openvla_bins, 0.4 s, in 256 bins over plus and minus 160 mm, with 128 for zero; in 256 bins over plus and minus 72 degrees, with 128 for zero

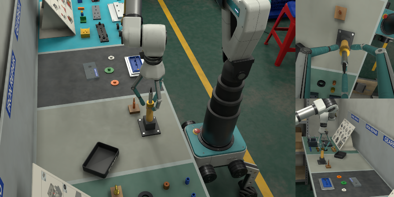R 10 19 1189, -4 72 70, 100 8 -3, 37, tips 0 -26 199, 22 13 200, -21 13 199. Camera 973, 3 -72 -69

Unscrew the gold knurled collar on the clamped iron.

128 128 129 125 181 179 41 128 131 128 125 126 128 131 126 128
